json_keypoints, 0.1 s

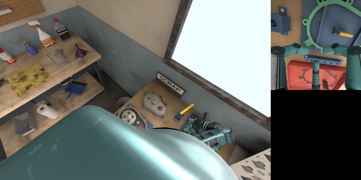R 463 -114 83, 2 -2 -100, -30 -95 2, 37, tips 0 -27 136, 24 14 136, -23 13 136. Base. Camera 73 49 865, 36 37 -85, 72 -69 0
{"arm": {"points": [460.4, -111.6, 202.8, 471.3, -86.8, 82.4, 454.1, -141.6, 83.3], "thumb": [0.0, -27.1, 135.9], "index": [23.7, 13.7, 136.3], "middle": [-23.0, 13.3, 135.9]}, "base": [0.0, 0.0, 0.000]}

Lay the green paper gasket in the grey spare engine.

{"arm": {"points": [462.9, -111.7, 201.5, 473.6, -87.1, 81.1, 456.6, -141.5, 82.0], "thumb": [0.0, -27.0, 135.9], "index": [23.1, 13.4, 136.1], "middle": [-23.2, 13.5, 136.0]}, "base": [-0.4, 0.0, 0.000]}
